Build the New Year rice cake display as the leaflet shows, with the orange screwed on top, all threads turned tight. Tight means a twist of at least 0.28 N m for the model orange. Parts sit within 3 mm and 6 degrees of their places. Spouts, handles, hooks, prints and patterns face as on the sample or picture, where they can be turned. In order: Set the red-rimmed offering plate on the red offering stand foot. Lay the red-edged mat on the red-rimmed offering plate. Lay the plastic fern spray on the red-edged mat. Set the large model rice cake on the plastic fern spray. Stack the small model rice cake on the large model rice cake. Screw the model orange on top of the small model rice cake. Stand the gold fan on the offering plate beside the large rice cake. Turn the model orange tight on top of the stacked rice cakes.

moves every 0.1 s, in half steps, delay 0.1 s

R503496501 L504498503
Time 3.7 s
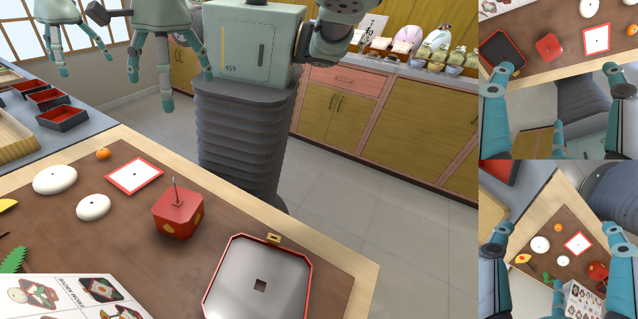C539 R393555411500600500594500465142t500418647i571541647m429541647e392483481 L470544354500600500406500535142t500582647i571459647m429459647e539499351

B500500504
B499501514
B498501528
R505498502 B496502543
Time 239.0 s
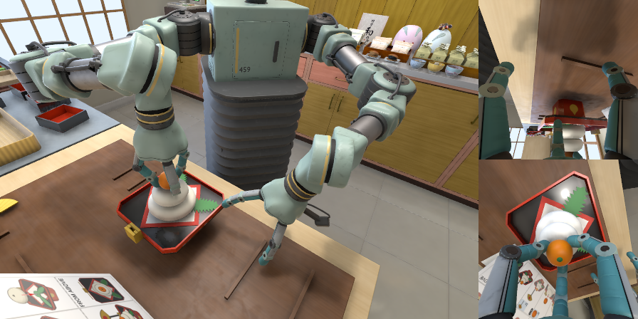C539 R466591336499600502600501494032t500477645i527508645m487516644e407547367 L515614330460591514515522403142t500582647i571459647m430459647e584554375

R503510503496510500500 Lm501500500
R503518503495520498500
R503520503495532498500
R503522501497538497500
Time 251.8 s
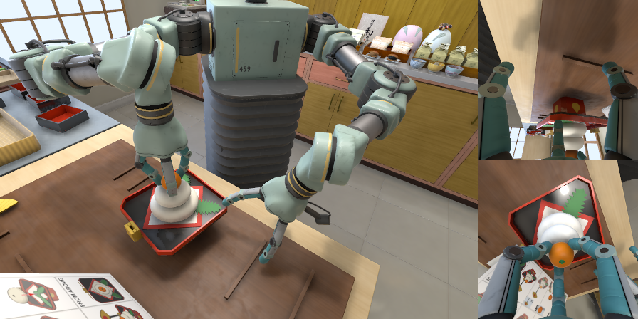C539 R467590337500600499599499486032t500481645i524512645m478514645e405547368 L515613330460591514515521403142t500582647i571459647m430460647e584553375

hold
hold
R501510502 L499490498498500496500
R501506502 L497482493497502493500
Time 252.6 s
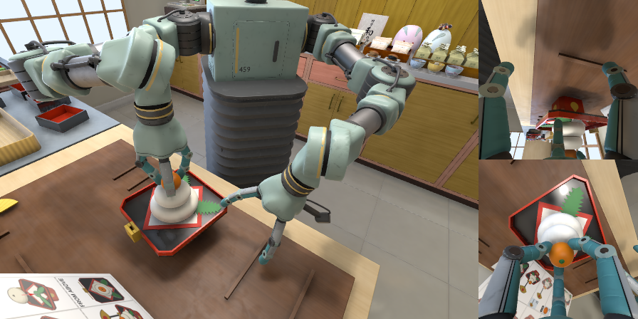C539 R467590337500600499598500481032t500481645i524512645m478514645e406547368 L514610329464593513515519403142t500582647i571459647m430459647e582550374

R501500502498468501500
R501500502498458501500
R500500500500454500500
R502500499501452502500
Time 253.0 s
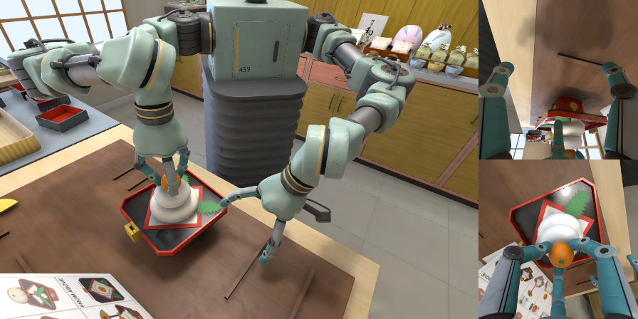C539 R467590337500600499600500498032t500481645i523513645m477513645e405546368 L514610328465593512515518403142t500582647i571459647m429459646e582549374

R502500499501456502500
R503500501499462503500
hold
R501500502500486500500t500531480i461476470m540479470
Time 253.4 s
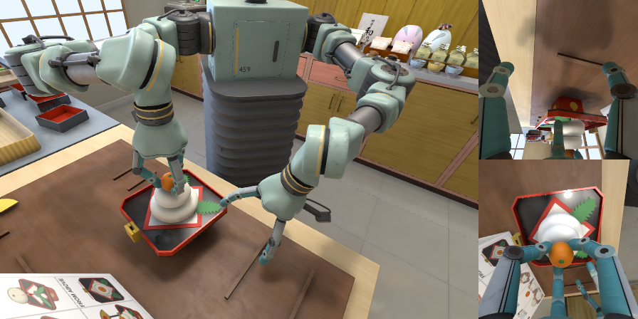C539 R467590336500600499598500521032t500481645i523513645m477513645e405544368 L514610328465593512515518403142t500582647i571459647m429459646e582549374

hold
hold
hold
hold
R502498504499500503500 L507498486
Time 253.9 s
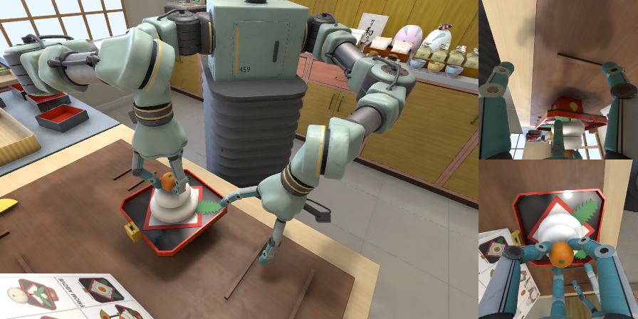C539 R467590336501600499597499525032t500481645i523513645m477514645e405544368 L514610328465593512515518403142t500582647i571459647m429459646e582549374

L512502473
R502496504 L511510466
L508518474
L500524487
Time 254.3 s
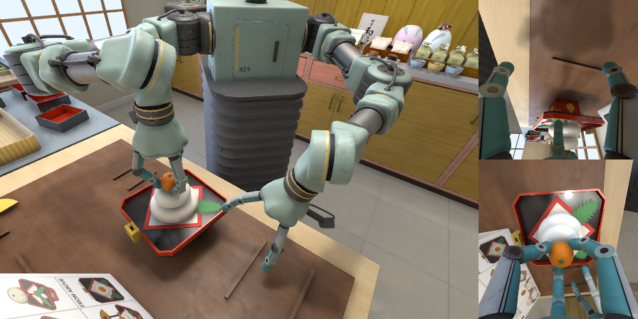C539 R467590336500600499597500525032t500481645i523513645m477514645e405544368 L515611324465593512515518403142t500582647i571459647m429459646e579549374

L500524496
L495518504
R502496504500504500500 L495512509
R502496504500524500500 L495504518
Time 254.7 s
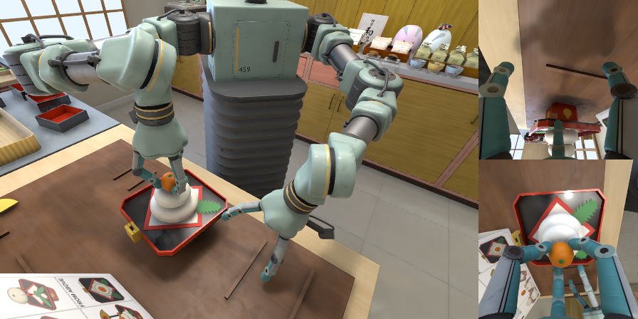C539 R467590336500600499597500525032t500481645i523513645m477514645e405544368 L515615322465593513515519403142t500582647i571459647m429459646e575551374

R500496504500550500500 L498500525
R501496506500580500500 L502498532
R501496506500600500500 L502498537m500498500
R502496508500612500500 L502498539
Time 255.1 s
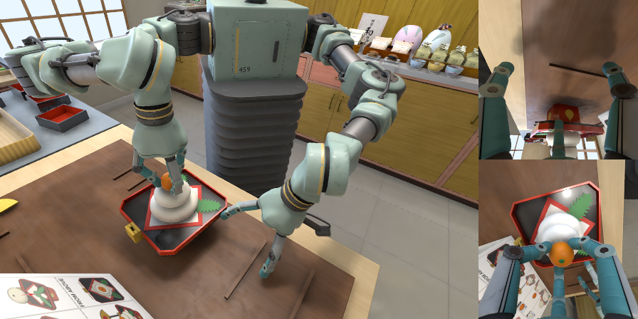C539 R466590336500600500600500504032t500481645i524512646m478515645e405545368 L515616325465593512515518403142t500582647i571459647m430461647e578552374

R503496507498614501500 L502498539m499496499
R503496507498606501500 L501498535m498495499
R505496506498590501500i459479469m537476471 L500498529
R503496505499560498500 L500498520m497495498
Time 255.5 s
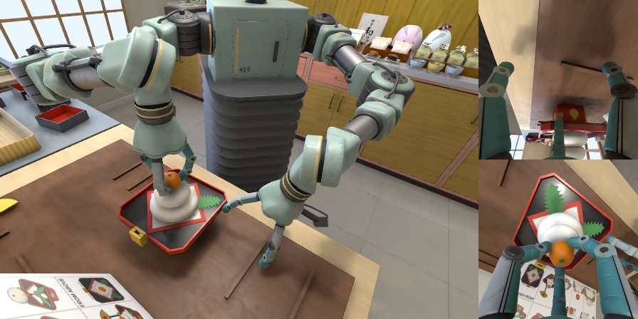C539 R466590337500600499584500445032t500481645i525511646m479515645e406549368 L515616330465593512515518403142t500582647i571459647m431461648e584553375

R502496504500532500500 Lm496495498
R502496504 Lm496494497
L500496504
Ri458480469m536475471 Lm495495497
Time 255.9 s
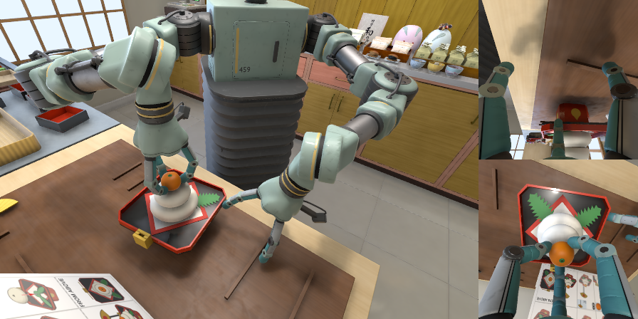C539 R467590338500600500567500426032t500481645i525510646m479515645e407551368 L515616332465593512515519403142t500582647i571459647m431460648e585553375

Lm495495497
R503498501
R503504501 L504494500m494496497
R503506501500488500500 L506490499m494497497
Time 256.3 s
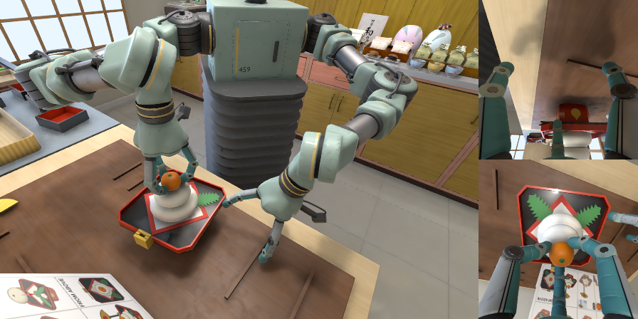C539 R467590338500600500567500426032t500481645i525511646m479515645e407551368 L515616332465593512515518403142t500582647i571459647m431458647e585553375

R501506502500466500500i457481469m536475471 L510480498
R500506500500432500500 L508472498
R499506498499396503500 L502468499m496499498
R500506496499368503500 L492470497m500502501
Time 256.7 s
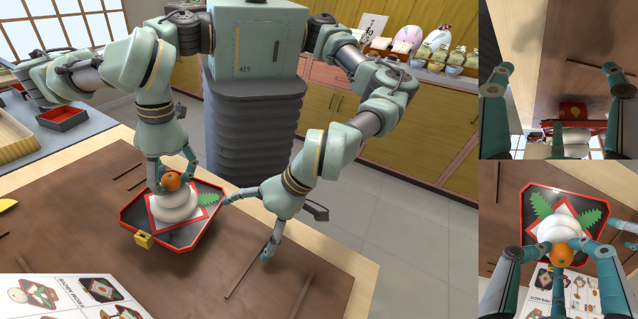C539 R467590338500600499577499436032t500481645i523513645m477513645e406550368 L516614332465593512515518403142t500582647i571459647m426456645e586552375

R499506494499352503500i462475470m541480471 L477476493m503503502
R500506491501346502500 L464484488m504503502
R503506492501346502500i464474471m542482471 L454492486
R506506493501346502500 L453498489
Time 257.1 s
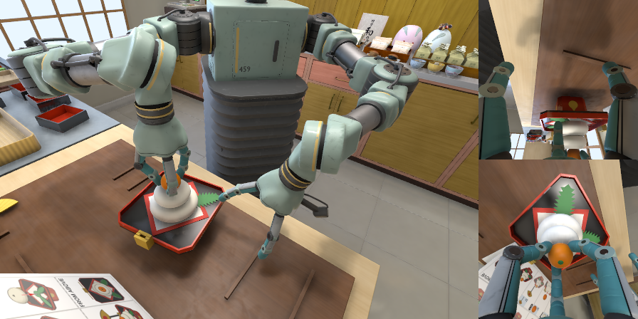C539 R466590337500600499600500506032t500481645i521515645m475511645e405545368 L513610331465593512515518403142t500582647i571459647m427458646e582549374

R508506494499346503500 L458500491
R510506498499346503500 L469502495
R511506499499344503500
R510506502499344503500
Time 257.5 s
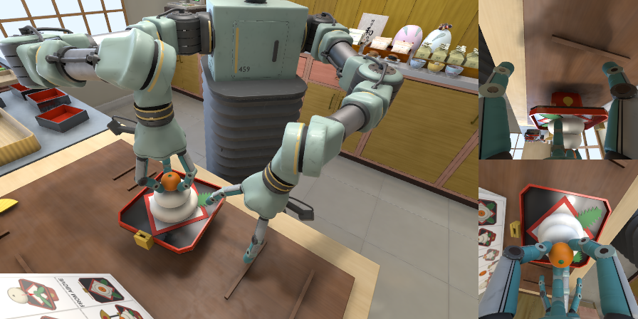C539 R467590336500600499562501579032t500481645i523513645m477513645e405540368 L506610329465593513515519403142t500582647i571459647m429459646e574549373

R511506504501344502500
R510506507499346503500
R508504507501346502500
R507504510499346503500
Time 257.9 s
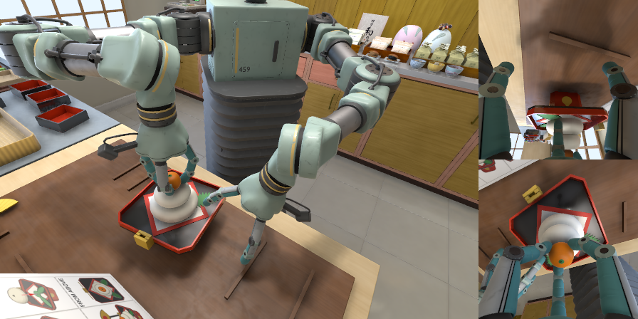C539 R468590335500600499481501598032t500481645i523512645m478514645e406536368 L505610328465593512515518403142t500582647i571459647m429459646e573549373

R507502510501346502500
R505502511499346503500
R503502512501344502500
R501500513501354502500
